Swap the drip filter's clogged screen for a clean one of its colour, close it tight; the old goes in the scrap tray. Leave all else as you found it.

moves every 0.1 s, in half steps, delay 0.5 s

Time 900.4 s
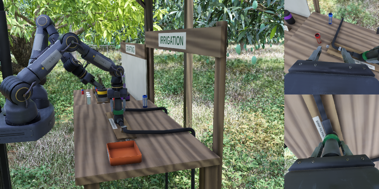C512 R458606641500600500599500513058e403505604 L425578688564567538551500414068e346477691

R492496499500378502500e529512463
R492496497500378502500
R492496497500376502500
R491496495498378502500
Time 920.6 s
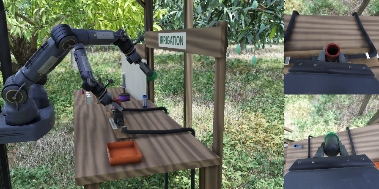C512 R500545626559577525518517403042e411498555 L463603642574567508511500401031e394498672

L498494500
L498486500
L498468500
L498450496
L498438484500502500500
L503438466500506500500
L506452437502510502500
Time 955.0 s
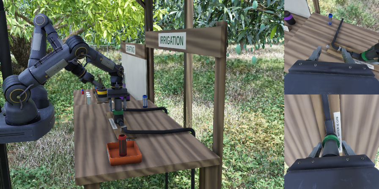C512 R457605641500600500405500470068e417510584 L424577688564567538551500414068e343476687

R498498498500380500500
R498498498502378500500
R498498498502378500500
R498498500500386500460
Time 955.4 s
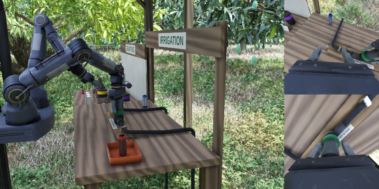C512 R457605641500600500463500407068e421514580 L424577688564567538551500414068e343476687

R498498500500424498460
R498498498500466500460
R500498498500490500500
R498500498500498500460
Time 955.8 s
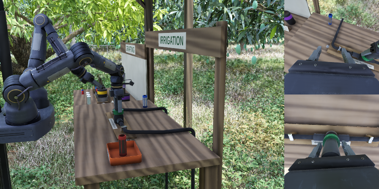C512 R457605641500600500547500412068e424518576 L424577688564567538551500414068e343476688

R498500500500500500490
R498500500500500500490
R498500500500500500490
hold
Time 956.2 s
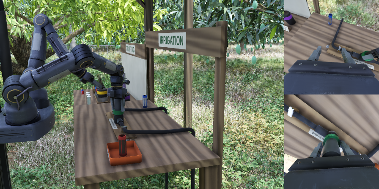C512 R457605641500600500582500442057e425520574 L424577688564567538551500414068e343476688

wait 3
R498500500502548500500
R498500500502598500500e493488509
R498500500500622500500
R498500500500622500500
R500500498500620500500
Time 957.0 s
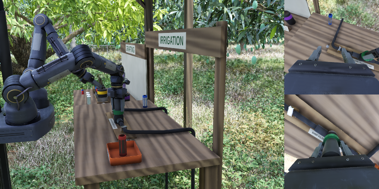C512 R457605641500600500582500443057e425520574 L424577688564567538551500414068e344476687

R500500498500622500500
R500500496500622500500
R500500496500622500500
R499500494500622500500e487486515
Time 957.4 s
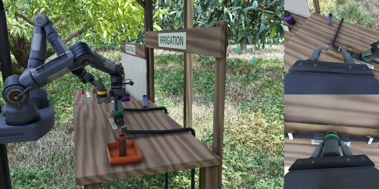C512 R457605642500600500530500405057e424518576 L424577688564567538551500414068e343476688

R499500494500622500500
R497500492500620500500
R497500492498622500500
R495500492498624500500
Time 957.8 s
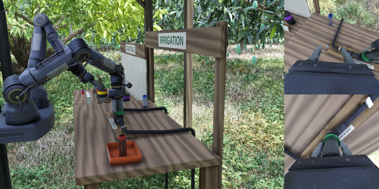C512 R457605642500600500446500416057e421514580 L424577688564567538551500414068e343476688

R495500492498622500500
R493500493498622502500
R493500493498622502500
R493500493498622502500
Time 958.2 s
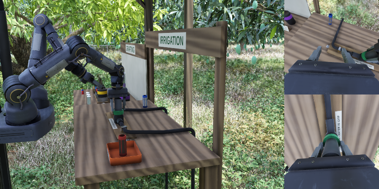C512 R458605642500600501401500487057e418510584 L424577688564567538551500414068e343476688

R491500493498624502500
R491500493498622502500
R491500495500620504500
R489500495500622502500
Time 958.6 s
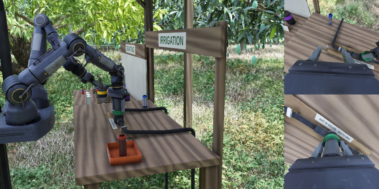C512 R458605642501600501427500568057e413507589 L424577688564567538551500414068e343476688

R490500497500622502500
R492500497500622502500
R492500499502622502500
R492500499502620502500
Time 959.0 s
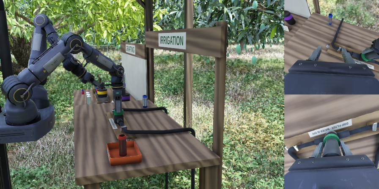C512 R458605642501600500506500600057e409505595 L424577688564567538551500414068e343476688

R492500499502620502500
R494500501500624500500
R494500501500622500500e483508530
R496500500500622500500
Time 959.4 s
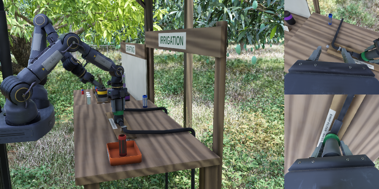C512 R458605641501600500580500559057e404504602 L424577688564567538551500414068e343476688

R496500500500614500510
R498500500500578500500
R498500498500534500500
hold
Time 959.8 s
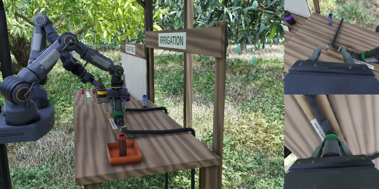C512 R457605641500600500597500476057e399505609 L424577688564567538551500414068e343476688

R498500498500502500500
R498498498
hold
hold
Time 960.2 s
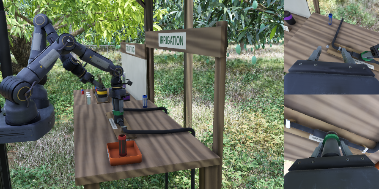C512 R457605641500600500562500422060e396507614 L424577688564567538551500414068e343476687

hold
R498498498500452500500
R498498498500402500500
R500498498502380500500
R500498496502380500500
R500498498500380500500
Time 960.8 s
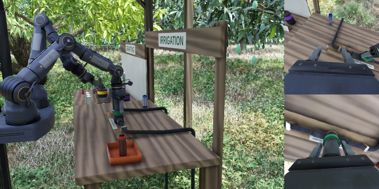C512 R457606641500600500560500420067e395507614 L424577688564567538551500414068e343476688

R498498498500380500500
R498498498500380500500
R498498498500376500500
R498500498500378500500
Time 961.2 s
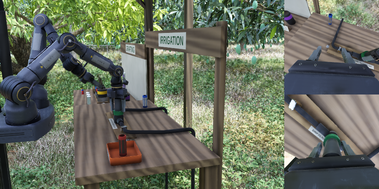C512 R457606642500600500593500464067e398505610 L424577688564567538551500414068e343476688

R500498498500378500500
R498498498500378500500
R498498498500380500500
R498498498500380500500
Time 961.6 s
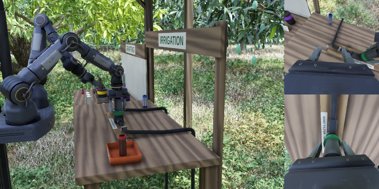C512 R457605641500600500588500548067e403504603 L424577688564567538551500414068e343476688

R498498498500378500500
R498498498500378500500
R498498498500378500500
R500498498500376500500
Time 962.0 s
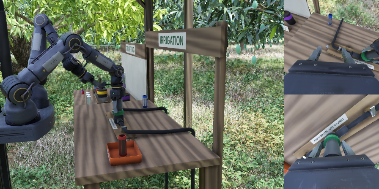C512 R457605641500600500519500598067e408505597 L424577688564567538551500414068e343476688

R498498500500380500500
R498500498500380500500
R498500498500380500500
R498498498500380500500
